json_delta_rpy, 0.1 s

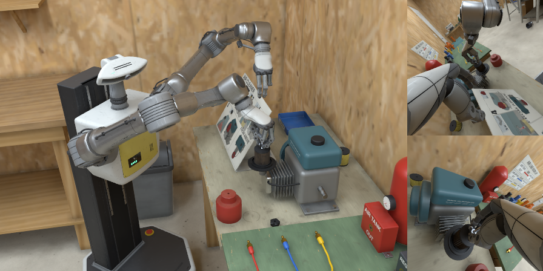R 581 148 235, 0 0 -100, 100 -2 0, 7, tips 16 37 134, 26 60 135, 7 60 135, -11 46 61. L 462 376 325, 0 0 -100, -57 82 0, 65, tips 12 -10 134, 25 -91 135, 7 -92 135, -11 -44 71. Base. Camera 1143 -1070 1045, -48 72 -50, 85 53 -5

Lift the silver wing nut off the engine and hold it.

{"right": {"position": {"x": 0.1, "y": 0.2, "z": 7.0}, "grip": 0.00}, "left": {"grip": 0.67, "thumb": {"thumb_x": 0.0, "thumb_y": 1.8, "thumb_z": 0.0}, "index": {"index_x": 0.0, "index_y": -1.0, "index_z": 0.0}, "middle": {"middle_x": 0.0, "middle_y": -0.9, "middle_z": 0.0}}}
